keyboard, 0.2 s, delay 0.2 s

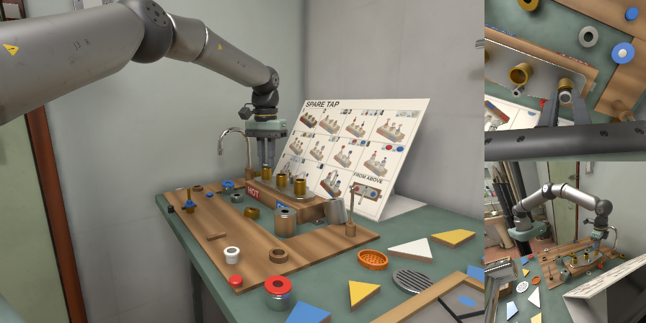R 62 184 762, 0 100 0, -81 0 59, 18. Base. Camera 285, -1 23 97, 100 4 0

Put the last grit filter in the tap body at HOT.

> f1 x4
